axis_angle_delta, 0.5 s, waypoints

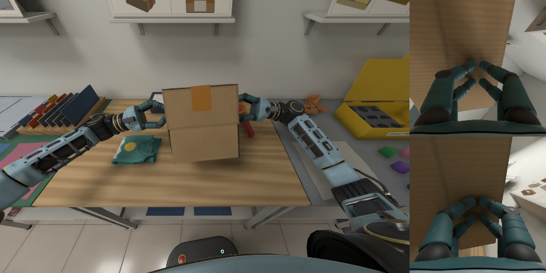R 504 -162 222, 14 98 13, 61 -19 77, 5, tips 18 -11 131, 19 10 131, -19 11 131, -19 -10 131. L 512 59 221, 7 -99 13, 62 15 77, 4, tips 19 10 131, 19 -10 131, -19 -11 131, -19 10 131. Base. Head -9 49. Camera 131 -12 513, 65 -10 -75, -15 -99 0

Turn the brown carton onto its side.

right position: -0.8 0.5 -0.1; rotation: 0.07 1.00 -0.06 20.1; gripper: 1.0; thumb: 0.0 -0.5 0.2; index: 0.0 0.0 0.0; middle: 0.0 0.0 -0.1; ring: 0.0 -0.5 0.1
left position: -0.5 -0.6 0.0; rotation: 0.04 1.00 -0.05 20.3; gripper: 1.2; thumb: 0.0 0.0 0.0; index: 0.0 -0.8 0.3; middle: 0.0 -0.7 0.3; ring: 0.0 0.0 0.0
base: 0.0 0.0 0.0
